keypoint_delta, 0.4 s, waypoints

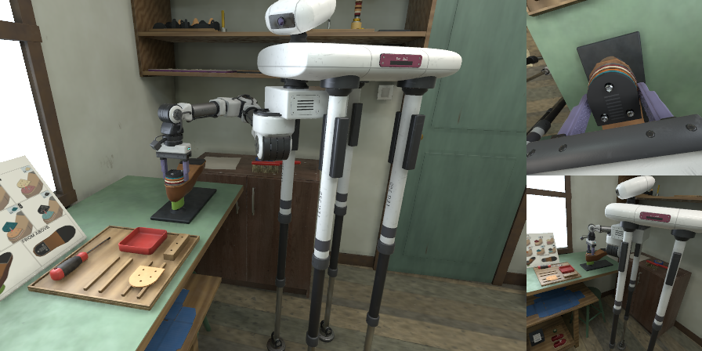R -308 374 990, -1 100 -2, -98 0 18, 68. Base. Camera 521, 1 35 94, 100 -2 0

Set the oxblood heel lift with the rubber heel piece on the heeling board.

R500466498494500502505500500 B500500500
